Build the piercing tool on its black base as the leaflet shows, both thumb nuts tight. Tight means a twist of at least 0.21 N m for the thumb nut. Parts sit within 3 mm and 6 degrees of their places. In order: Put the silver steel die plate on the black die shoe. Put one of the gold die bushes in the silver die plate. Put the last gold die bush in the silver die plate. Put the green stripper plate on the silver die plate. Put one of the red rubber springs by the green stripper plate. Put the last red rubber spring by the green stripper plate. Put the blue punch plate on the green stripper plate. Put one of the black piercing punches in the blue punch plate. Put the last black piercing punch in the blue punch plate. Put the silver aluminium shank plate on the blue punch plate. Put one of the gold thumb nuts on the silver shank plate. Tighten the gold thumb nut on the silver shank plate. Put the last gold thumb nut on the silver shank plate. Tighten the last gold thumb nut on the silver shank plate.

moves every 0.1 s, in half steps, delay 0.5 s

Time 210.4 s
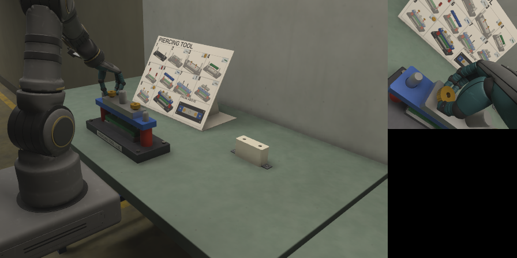C523 R434588528499600500585501553023t513521604i521557605m505557605e428511438

R498498499498616499500t502514496m500492497
R498498499498574499500
hold
hold
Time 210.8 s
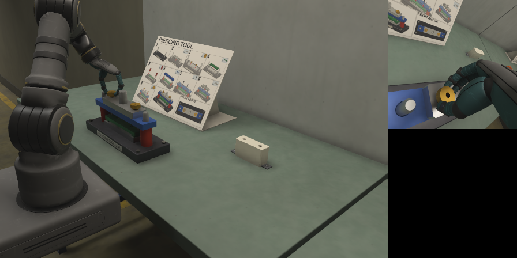C523 R434588528499600501597501478023t513521605i521556605m505556605e427519455

hold
hold
R500498500500500500500t500507499i499495499m500496499
R501498498500494500500t499500500i500499500m500499500
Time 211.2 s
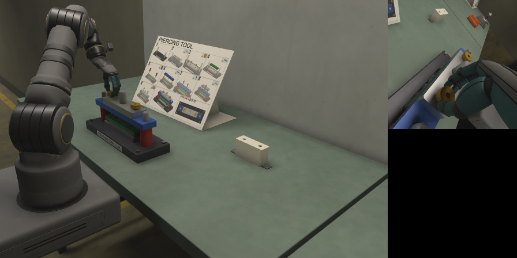C523 R434588528500600500568500427023t513521604i521556605m506556605e426530468

R501498498500458500500t500499500i500501500m500501500
R501498498498414499500t500499500i500502500m500502500
R500498500498380499500t500498500i500502500m500502500
R501498498500366500500t500497500i500502500m500503500
R501496498500362500500t500497500i500503500m500504500
R501498498500362500500
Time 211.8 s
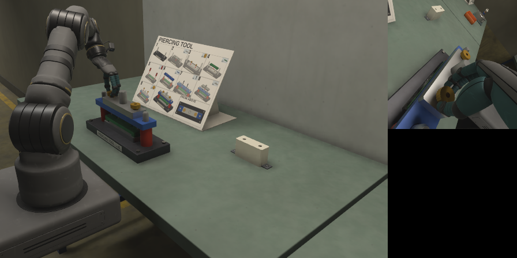C523 R434588528500600501567500426024t513520605i521557606m506557606e426531468

R501498498500362500500
R501500498500362500500i499501500
R502498497500362500500
R500498496500364500500
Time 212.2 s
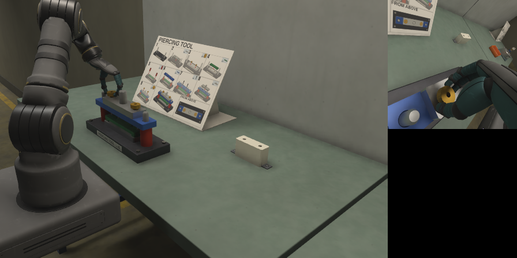C523 R433588528500600500596500471029t513518605i521560606m506560606e426522459

R501498498500378500500t499500500
R503498499502396501500
R503496502502410501500
R505496503502414501500
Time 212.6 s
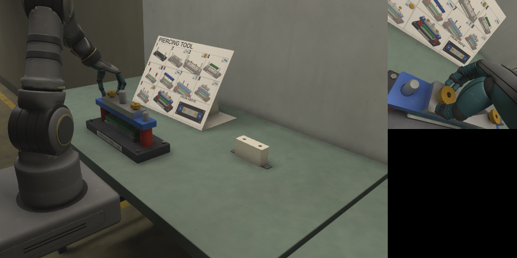C523 R433588528500600500589500546034t513516605i521562606m506563606e427512442

R505496503502414501500m500499499
R505498503502414501500
R502498501502404501500e548510525
R501498503502388501500
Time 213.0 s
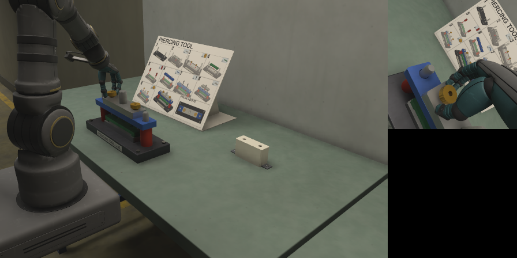C523 R433589527500600498537501593035t513516605i520563606m506563606e427509431

R502496501502372504500
R502496501502364504500
R502498501501360503500
R503500499499360502500
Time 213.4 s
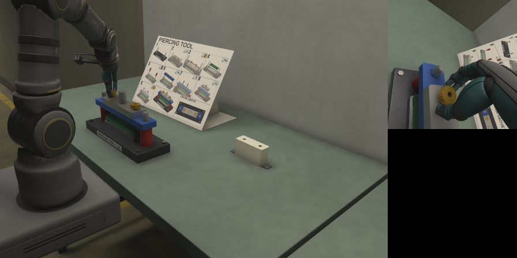C523 R434588527501600499491501600034t512516605i520563606m506562605e430509431

R503500499499360502500
R504502498499360502500
R504502498500362500500
R502502497498362499500
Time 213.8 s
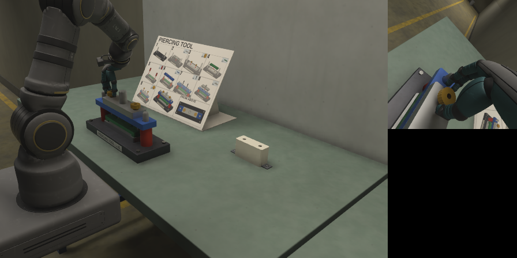C523 R433588528501600500432501574034t512516605i520563606m506562605e442513438

R502502497498386499500
R501502498497426498500
hold
hold
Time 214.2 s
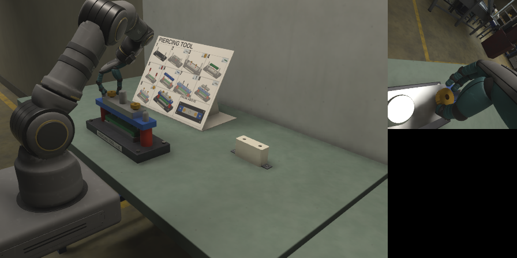C523 R433588528500600501400500505034t512516605i520563606m506562605e454525453

hold
hold
R501498498t500503500i500496500m500498501
Rt500505500i500494500m500496501
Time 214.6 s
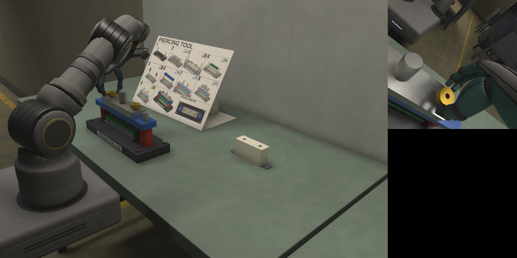C523 R433588528499600500418500442034t512516605i520563606m506562605e452538467

Rt500505500i500494500m500495500
R501498498502500501500t500501500i500493500m500494500
Ri500493500m500494500
Ri500498500m500497500
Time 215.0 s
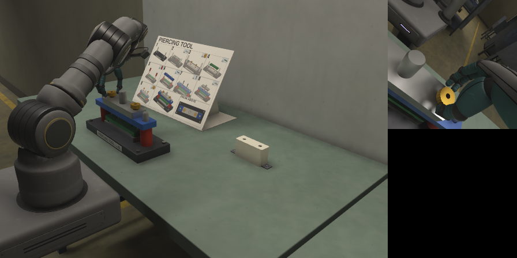C523 R433588528500600500421500438034t512516605i520562606m506562605e451539469

Rt501508499i499497499m500499499
R502498501500506500500t501514497i499495498m499497498
R500498500500542500500t501517496i499492497m499495497
R500498500500584500500
